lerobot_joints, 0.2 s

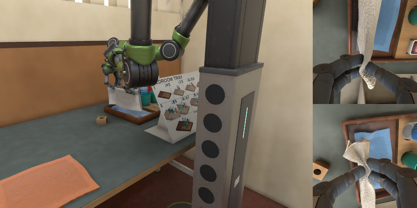R joints -17 24 75 28 -89 110, 592 -39 172, 0 -18 -98, -2 -98 18, 1, tips 0 -8 141, 12 10 145, -12 11 144. L joints -23 -1 104 46 -82 114, 424 -37 172, 0 -18 -98, -2 -98 18, 0, tips 0 8 142, 12 -9 144, -12 -9 144. Torso joints 773. Base. Camera -375 678 448, 63 -71 -31, -75 -66 0
{"right_j1.pos": -16.7, "right_j2.pos": 24.0, "right_j3.pos": 75.1, "right_j4.pos": 28.0, "right_j5.pos": -89.2, "right_j6.pos": 109.9, "right_grip.pos": 1, "right_thumb_x.pos": 0.0, "right_thumb_y.pos": -7.6, "right_thumb_z.pos": 141.5, "right_index_x.pos": 11.5, "right_index_y.pos": 10.2, "right_index_z.pos": 144.5, "right_middle_x.pos": -11.5, "right_middle_y.pos": 10.6, "right_middle_z.pos": 144.5, "left_j1.pos": -23.3, "left_j2.pos": -1.0, "left_j3.pos": 103.9, "left_j4.pos": 46.1, "left_j5.pos": -81.7, "left_j6.pos": 114.0, "left_grip.pos": 0, "left_thumb_x.pos": 0.0, "left_thumb_y.pos": 8.0, "left_thumb_z.pos": 141.7, "left_index_x.pos": 11.5, "left_index_y.pos": -8.6, "left_index_z.pos": 144.2, "left_middle_x.pos": -11.5, "left_middle_y.pos": -8.9, "left_middle_z.pos": 144.4, "t1.pos": 773.4, "forward.pos": 0.0, "left.pos": 0.0, "turn_left.pos": 0.0}

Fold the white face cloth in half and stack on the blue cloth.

{"right_j1.pos": -14.3, "right_j2.pos": 23.9, "right_j3.pos": 75.3, "right_j4.pos": 23.7, "right_j5.pos": -92.3, "right_j6.pos": 106.9, "right_grip.pos": 0, "right_thumb_x.pos": 0.0, "right_thumb_y.pos": 5.9, "right_thumb_z.pos": 134.6, "right_index_x.pos": 11.5, "right_index_y.pos": -3.4, "right_index_z.pos": 138.5, "right_middle_x.pos": -11.5, "right_middle_y.pos": -1.9, "right_middle_z.pos": 139.1, "left_j1.pos": -26.7, "left_j2.pos": 0.8, "left_j3.pos": 99.8, "left_j4.pos": 49.9, "left_j5.pos": -75.0, "left_j6.pos": 114.0, "left_grip.pos": 0, "left_thumb_x.pos": 0.0, "left_thumb_y.pos": -6.2, "left_thumb_z.pos": 134.5, "left_index_x.pos": 11.5, "left_index_y.pos": 2.9, "left_index_z.pos": 139.1, "left_middle_x.pos": -11.5, "left_middle_y.pos": 3.2, "left_middle_z.pos": 139.2, "t1.pos": 773.4, "forward.pos": 0.1, "left.pos": 0.0, "turn_left.pos": 0.0}
